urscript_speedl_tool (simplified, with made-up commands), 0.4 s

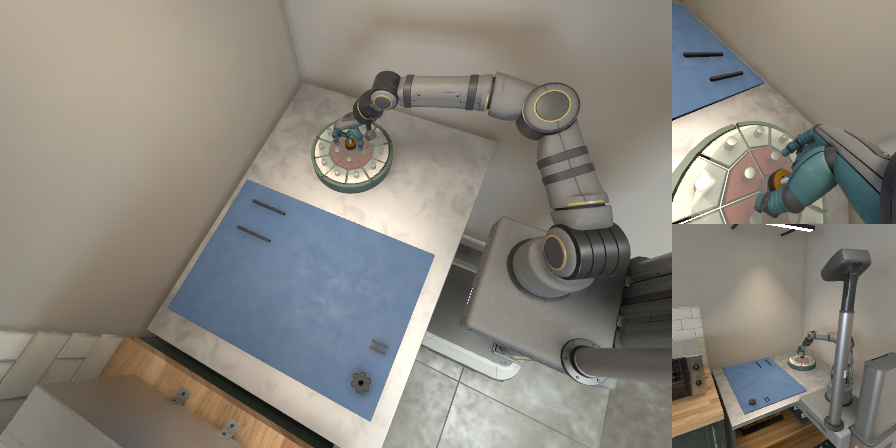R -45 756 529, 3 99 -15, -91 9 40, 38, tips 13 5 105, 13 74 106, 5 37 62. Base. Camera 855, -10 93 36, 99 10 0

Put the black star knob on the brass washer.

speedl(in_tool([0.223, -0.049, 0.041, -0.03, -0.07, -0.05]), a=5)
rq_move(155)
set_thumb([0.000, 0.002, 0.000])
set_index([0.000, -0.003, 0.001])
set_middle([0.003, 0.000, 0.000])
set_base([0.000, 0.000, 0.000])
